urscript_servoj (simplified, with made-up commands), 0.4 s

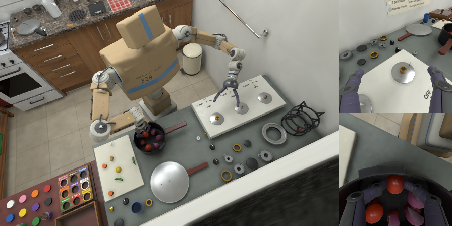R joints 93 36 -120 133 -67 -18 86, 248 -251 851, 0 0 -100, -12 99 0, 31, tips 0 -24 146, 0 23 146. L joints 29 57 -19 100 -59 6 144, 472 272 985, 49 -69 -53, -82 -58 0, 126, tips 0 75 146, 0 -74 147. Torso joints 527. Base. Camera 757 -307 1970, -41 22 -88, 61 79 -8
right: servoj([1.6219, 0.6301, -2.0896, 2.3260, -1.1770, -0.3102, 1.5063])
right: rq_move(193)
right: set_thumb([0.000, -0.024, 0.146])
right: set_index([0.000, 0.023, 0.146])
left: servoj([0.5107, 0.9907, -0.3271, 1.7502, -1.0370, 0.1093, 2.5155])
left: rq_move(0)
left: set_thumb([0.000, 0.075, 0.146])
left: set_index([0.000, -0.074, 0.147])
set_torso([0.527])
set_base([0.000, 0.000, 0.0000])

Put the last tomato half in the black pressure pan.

right: servoj([1.6234, 0.6385, -2.0900, 2.3256, -1.1759, -0.3097, 1.4973])
right: rq_move(223)
right: set_thumb([0.000, -0.016, 0.144])
right: set_index([0.000, 0.012, 0.143])
set_base([0.000, 0.000, 0.0003])
